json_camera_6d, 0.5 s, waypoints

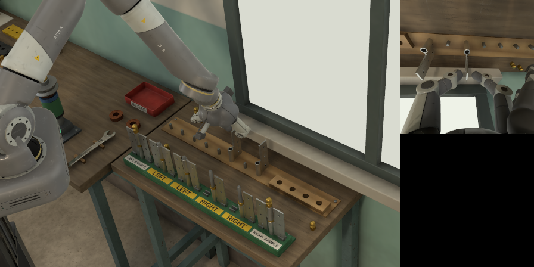R 95 -12 1908, 36 42 84, -75 -40 52, 19, tips 0 -22 176, 30 125 157, 0 21 178, -30 125 157. Camera 1365, -14 -74 -65
{"arm": {"position": [0.095, -0.012, 1.908], "rotation": [-0.554, 0.815, -0.168, -0.752, -0.404, 0.521], "gripper": 0.019, "thumb": [0.000, -0.022, 0.176], "index": [0.030, 0.125, 0.157], "middle": [0.000, 0.021, 0.178], "ring": [-0.030, 0.125, 0.157]}}

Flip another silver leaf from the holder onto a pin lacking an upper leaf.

{"arm": {"position": [0.105, 0.043, 1.955], "rotation": [-0.549, 0.818, -0.169, -0.751, -0.395, 0.529], "gripper": 0.012, "thumb": [0.000, -0.017, 0.176], "index": [0.030, 0.125, 0.157], "middle": [0.000, 0.015, 0.178], "ring": [-0.030, 0.125, 0.157]}}
